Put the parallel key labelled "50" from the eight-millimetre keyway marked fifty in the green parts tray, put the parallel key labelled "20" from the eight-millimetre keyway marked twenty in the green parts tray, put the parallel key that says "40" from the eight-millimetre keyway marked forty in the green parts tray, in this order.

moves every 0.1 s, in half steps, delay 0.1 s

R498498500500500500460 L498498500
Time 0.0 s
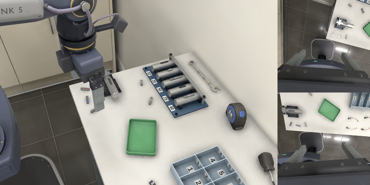C547 R472614360500600500554500416110e412537313 L439611426500600500555500416110e364536442

R507502509500500500460
R520506524500500500460
R540512543500500500460
R555518557500502500460
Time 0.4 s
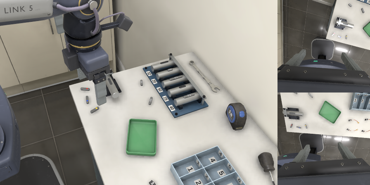C547 R477616366500600500554500416071e420537316 L439611426500600500555500416110e365536442

R562524565500502500460
R564528569500504498461
R564532571
R564532569502504498500
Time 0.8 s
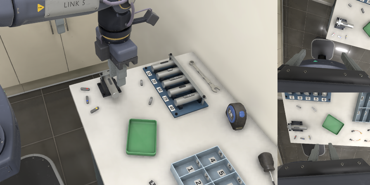C547 R492622380499600499552500415018e439542326 L439611426500600500554500416110e364536442

R566534568502506498500
R564536567500506498500
R564540567500506500500
R564540567502506500500
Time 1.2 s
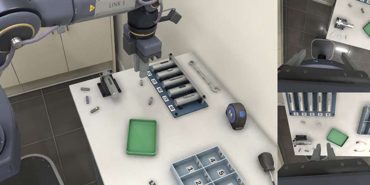C547 R506630395499600500549500413018e455552340 L439611426500600500554500416110e364536442

R562542565502506498500
R562544565500506498500
R562546563500506498500
R560550561502506498500
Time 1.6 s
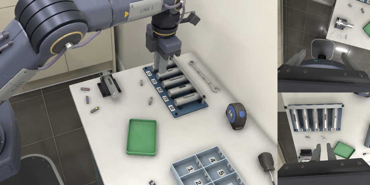C547 R522642411499600500544500410018e467565355 L439611426500600500554500416110e364536442

R557554559502508498500
R553556556500508498500
R540552543
R524546526500502498500
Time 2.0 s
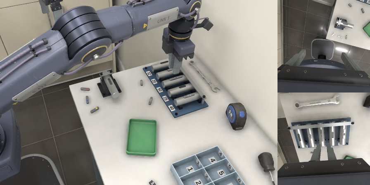C547 R532653421499600500540500408018e473585370 L439611426500600500554500416110e364536442

R513528511
hold
hold
R498498498
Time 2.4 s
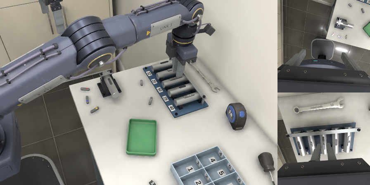C547 R534656423500600500540500408018e474589373 L439611426500600500554500416110e364536442

hold
hold
R496498498
hold
hold
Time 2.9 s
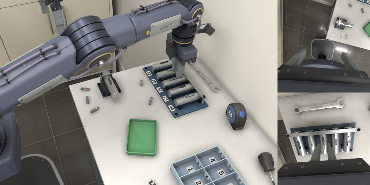C547 R533657423500600500540500408018e474589373 L439611426500600500554500416110e364536442

R498500500
R498512500
R496524498
R498524498
R498516498
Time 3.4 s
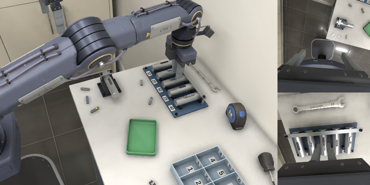C547 R533661423500600500540500408018e474590373 L439611426500600500554500416110e364536442

R498508500
R498502500
hold
hold
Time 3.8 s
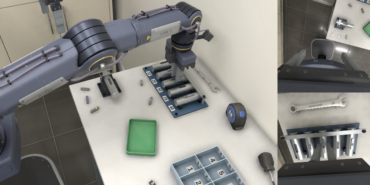C547 R534662423500600500540500408018e474591373 L439611426500600500554500416110e364536442

R496498498500500500482
hold
R498498498
hold
hold
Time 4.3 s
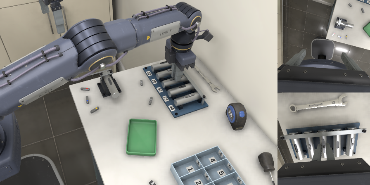C547 R533662423500600500540500408007e474591373 L439611426500600500554500416110e364536442

hold
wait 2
R498484498
R495468494
R485462467
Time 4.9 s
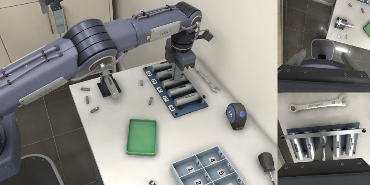C547 R533659422500600500540500408007e474589372 L439611426500600500554500416110e364536442

R470466436e497426426
R460476413
R456486410 L498500498
R455492406
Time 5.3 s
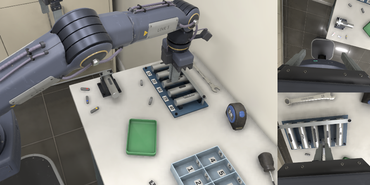C547 R527655408500600500540500408007e471572354 L439611426500600500554500416110e364536442

R455496406
R457500405
R457504405
R458508407
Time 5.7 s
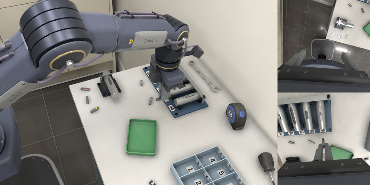C547 R518654387500600500540500408007e464560338 L439611426500600500554500416110e364536442

R458512409
R458520409
R463528419
R473532442
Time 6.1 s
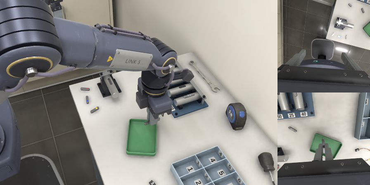C547 R509658368500600500540500408007e458554327 L439611426500600500554500416110e364536442

R483530469
R491520487
hold
hold
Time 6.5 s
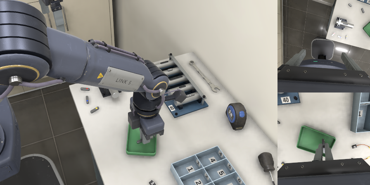C547 R506664362500600500540500408007e458555326 L439611426500600500554500416110e364536442

hold
hold
hold
R498496502
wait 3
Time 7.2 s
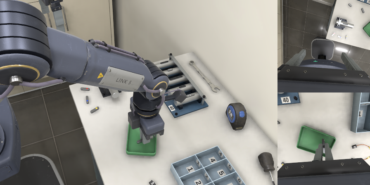C547 R506664362500600500540500408007e458555326 L439611426500600500554500416110e364536442

R498516498
R496530498
R496530498
R496518500
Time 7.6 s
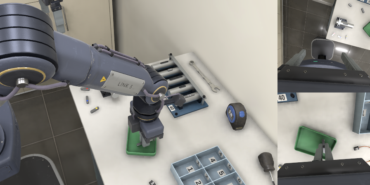C547 R506669361500600500540500408007e460557327 L439611426500600500554500416110e364536442

R498508500
R498502500500500500514
R498498500500500500510
hold
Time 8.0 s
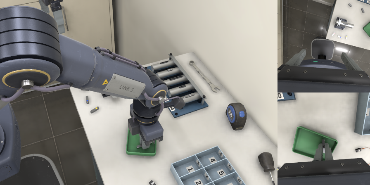C547 R506670361500600500540500408007e461557327 L439611426500600500554500416110e364536442

hold
hold
hold
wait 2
R501472506e491494493
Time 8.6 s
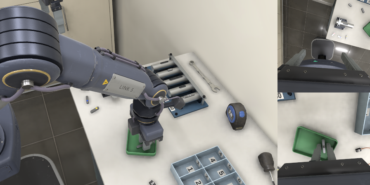C547 R506670361500600500540500408017e461557327 L439611426500600500554500416110e364536442

R504446518
R512440547 L496498500
R521450578
R526462594
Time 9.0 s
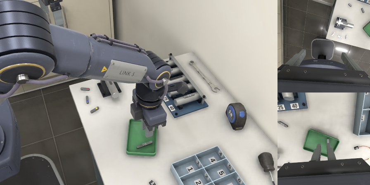C547 R509659371500600500540500408017e460556330 L439611426500600500554500416110e364536442

R529472600
R531480602
R529486600
R529488604
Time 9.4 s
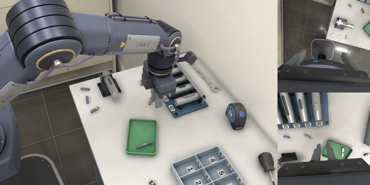C547 R517654393499600500540500408017e466562344 L439611426500600500554500416110e364536442

R529492604
R531496602
R531500602
R531504600
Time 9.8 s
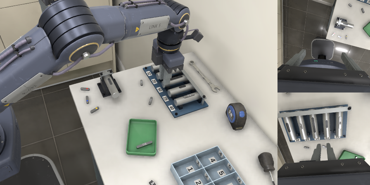C547 R524653416499600499540500408017e471575362 L439611426500600500554500416110e364536442

R528506592
R520512570
R515516551
R508510523
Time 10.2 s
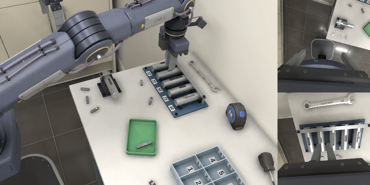C547 R529656432499600499540500408017e471592380 L439611426500600500554500416110e364536442

R503502506
hold
hold
hold
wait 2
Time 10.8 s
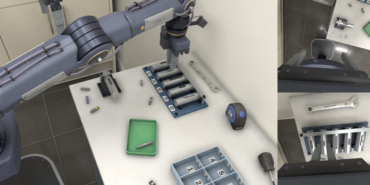C547 R529657433500600500540500408017e471594381 L439611426500600500554500416110e364536442

R496498496
hold
hold
hold
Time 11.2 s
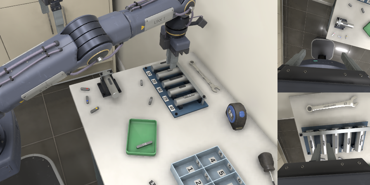C547 R529657433500600500540500408017e471593380 L439611426500600500554500416110e364536442

R496512498
R496526498
R498524498
R498518498
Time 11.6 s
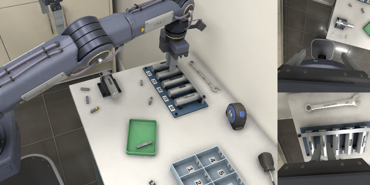C547 R529661433500600500540500408017e472594380 L439611426500600500554500416110e364536442

R496508498
R496502498
hold
R498500498500500500483
hold
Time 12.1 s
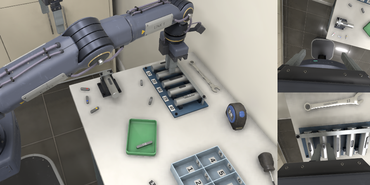C547 R529662433500600500540500408017e472594380 L439611426500600500554500416110e364536442

hold
hold
hold
R498498498500500498500
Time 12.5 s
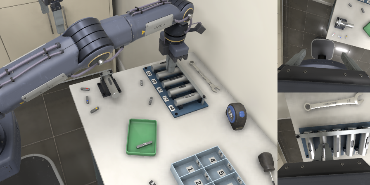C547 R529662433499600500540500408007e472594380 L439611426500600500554500416110e364536442

hold
hold
R498482498
R495468494
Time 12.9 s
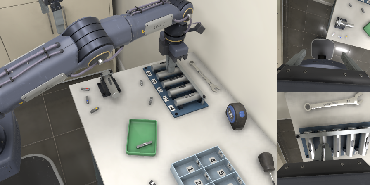C547 R529661433500600500540500408007e472593380 L439611426500600500554500416110e364536442

R485464469
R475470442e504424431
R467476421e502420413
R460484413
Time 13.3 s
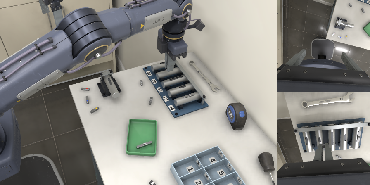C547 R526656424501600500540500408007e472578366 L439611426500600500554500416110e364536442

R457490403
R455496402
R455500402
R457502399
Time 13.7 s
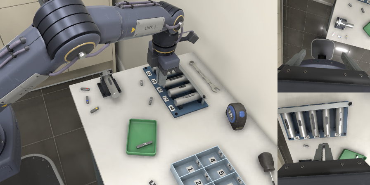C547 R517654404501600500540500408007e466563348 L439611426500600500554500416110e364536442

R457506403
R457510405
R460518407
R460526409
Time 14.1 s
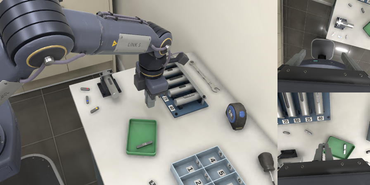C547 R508656382500600500540500408007e459555334 L439611426500600500554500416110e364536442

R468530431
R478534454
R488526477
hold
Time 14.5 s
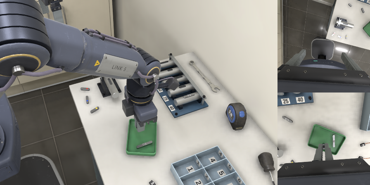C547 R502664369500600500540500408007e457554329 L439611426500600500554500416110e364536442

hold
hold
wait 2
R500498502
hold
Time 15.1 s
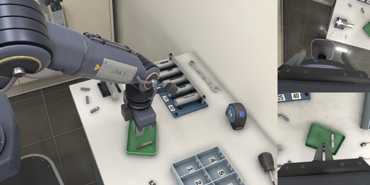C547 R502664368500600500540500408007e457554329 L439611426500600500554500416110e364536442

hold
R496500500
R496514500
R494528499
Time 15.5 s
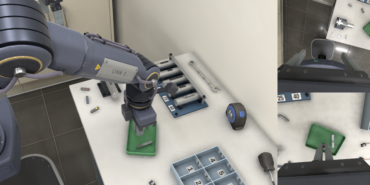C547 R502665369500600500540500408007e458555329 L439611426500600500554500416110e364536442

R496528498
R498518500
R498508500
R498502500500500500514
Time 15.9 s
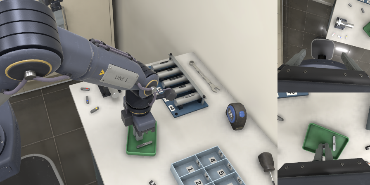C547 R502670368500600500540500408007e460557330 L439611426500600500554500416110e364536442

R498500500500500500510
hold
hold
hold
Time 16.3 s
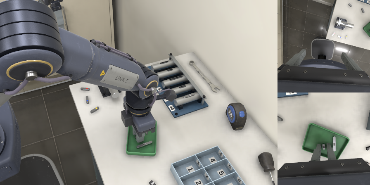C547 R502671368500600500540500408017e460557330 L439611426500600500554500416110e364536442

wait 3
R500474502e493494489
R505448508
R524438522
R544442540
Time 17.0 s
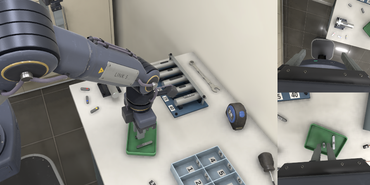C547 R503664370500600500540500408017e458555329 L439611426500600500554500416110e364536442

R559456553
R565468558
R568478560
R570484562
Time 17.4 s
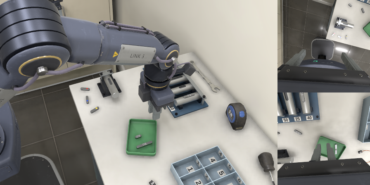C547 R517655381500600500540500408017e465561338 L439611426500600500554500416110e364536442

R570492562
R572496564
R570502560
R563506555
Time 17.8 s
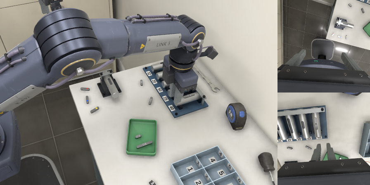C547 R533653395499600500540500408017e474575352 L439611426500600500554500416110e364536442

R546512540
R530516525
R513510511
R502502504
